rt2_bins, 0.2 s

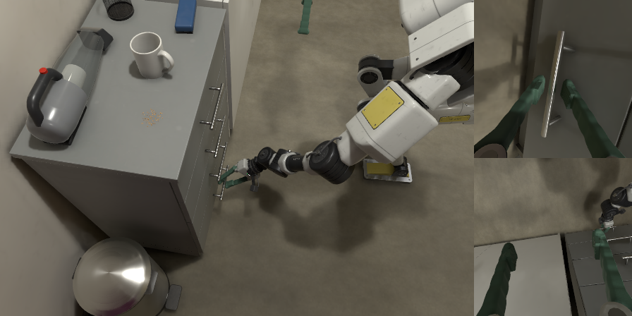R 524 18 773, -3 0 -100, 0 100 0, 124. L 744 359 170, 71 20 -68, 69 0 72, 28. Camera 567 977 1521, 9 -48 -87, -98 -17 -1

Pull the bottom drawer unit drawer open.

0 128 128 128 128 128 128 0 128 128 128 128 128 128 255
